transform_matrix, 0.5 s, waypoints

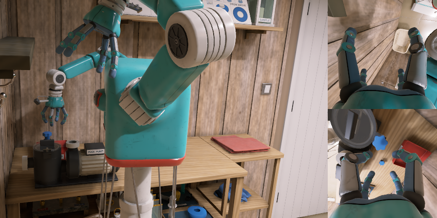R 350 -458 260, 5 -3 -100, -16 -99 2, 60, tips 0 -37 123, 37 0 123, 0 37 123, -36 0 123. L 176 328 633, 40 14 -91, -43 -84 -32, 126, tips 0 73 123, 73 0 123, 0 -73 123, -73 0 123. Base. Camera 147 1075 709, -20 -95 -23, -98 19 6
right matrix: 0.985 -0.162 0.054 0.350 -0.160 -0.987 -0.033 -0.458 0.058 0.024 -0.998 0.260; gripper: 0.060; thumb: 0.000 -0.037 0.123; index: 0.037 0.000 0.123; middle: 0.000 0.037 0.123; ring: -0.036 0.000 0.123
left matrix: 0.808 -0.433 0.401 0.176 -0.521 -0.842 0.141 0.328 0.276 -0.323 -0.905 0.633; gripper: 0.126; thumb: 0.000 0.073 0.123; index: 0.073 0.000 0.123; middle: 0.000 -0.073 0.123; ring: -0.073 0.000 0.123
base: 0.000 0.000 0.000

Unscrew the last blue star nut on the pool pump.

right matrix: 0.929 -0.371 -0.011 0.379 -0.371 -0.929 0.003 -0.433 -0.011 0.002 -1.000 0.248; thumb: 0.000 -0.036 0.123; index: 0.036 0.000 0.123
left matrix: 0.808 -0.432 0.401 0.176 -0.521 -0.842 0.141 0.329 0.276 -0.323 -0.905 0.633
